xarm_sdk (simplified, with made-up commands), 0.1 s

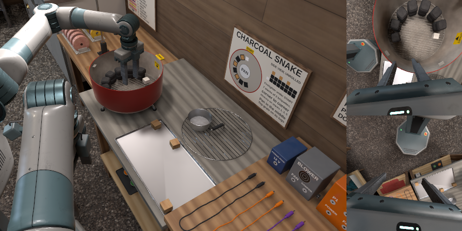R 381 -81 441, 0 0 -100, 0 100 0, 128. L 418 585 248, -4 3 -100, 62 79 0, 54. Base. Camera 578 -453 1034, 3 72 -70, 100 -1 3
right.set_servo_cartesian([380.7, -80.9, 441.4, -179.9, 0.0, 180.0])
right.set_gripper_position(850)
left.set_servo_cartesian([418.4, 584.9, 248.3, -179.9, -3.1, 141.8])
left.set_gripper_position(361)
base.move(0.0, 0.0, 0.0)

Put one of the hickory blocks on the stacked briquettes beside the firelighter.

right.set_servo_cartesian([380.5, -80.6, 441.4, -179.8, 0.0, 180.0])
left.set_servo_cartesian([480.1, 552.7, 254.4, -180.0, -6.5, 137.8])
left.set_gripper_position(341)
